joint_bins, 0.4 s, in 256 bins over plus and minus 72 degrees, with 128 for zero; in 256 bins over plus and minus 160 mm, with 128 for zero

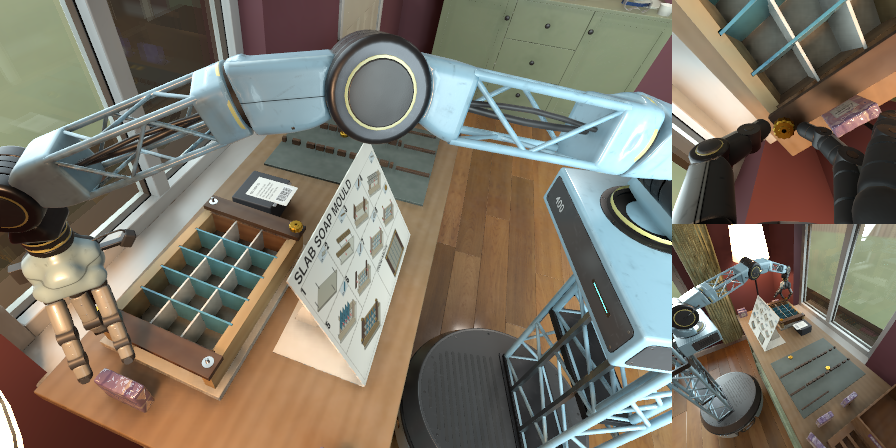R joints -6 74 17 39 -18 69 -109, 976 192 119, 1 0 -100, -59 80 0, 35, tips 0 -30 176, 30 122 160, 0 28 178, -30 125 157. Torso joints 604. Base. Camera 549 500 726, 4 -70 -72, -99 -12 6

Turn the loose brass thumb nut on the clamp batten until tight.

134 130 148 128 108 131 69 59 128 128 128 128 128 128 128 128 128 128 128 128 127 128 128 128
